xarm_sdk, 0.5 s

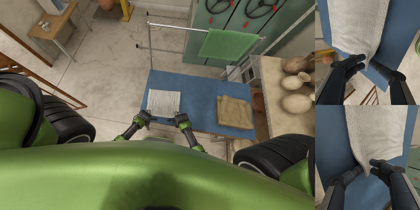R 379 -110 836, 63 5 -78, 78 7 63, 9, tips 0 -14 145, 12 13 146, -12 13 146. L 357 134 836, 63 6 -78, -77 -7 -63, 8, tips 0 13 145, 12 -13 146, -12 -13 146. Base. Camera 86 9 1806, 35 6 -93, 16 -99 0
right.set_servo_cartesian([378.9, -109.7, 836.1, 141.1, 0.1, 94.9])
right.set_gripper_position(64)
right.move_thumb(0.0, -13.8, 144.6)
right.move_index(11.5, 12.7, 145.8)
right.move_middle(-11.5, 12.8, 145.7)
left.set_servo_cartesian([356.8, 134.2, 836.1, -141.0, 0.0, -84.8])
left.set_gripper_position(57)
left.move_thumb(0.0, 12.8, 144.8)
left.move_index(11.5, -12.7, 146.4)
left.move_middle(-11.5, -12.7, 146.2)
base.move(0.0, 0.0, 0.0)

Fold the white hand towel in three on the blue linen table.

right.set_servo_cartesian([375.3, -109.6, 837.2, 152.3, -0.1, 94.8])
right.set_gripper_position(216)
right.move_thumb(0.0, -24.9, 145.8)
right.move_index(11.5, 23.7, 146.8)
right.move_middle(-11.5, 23.6, 146.6)
left.set_servo_cartesian([352.5, 133.8, 837.3, -152.3, 0.2, -84.8])
left.set_gripper_position(220)
left.move_thumb(0.0, 25.2, 144.9)
left.move_index(11.5, -24.0, 146.6)
left.move_middle(-11.5, -24.2, 146.4)
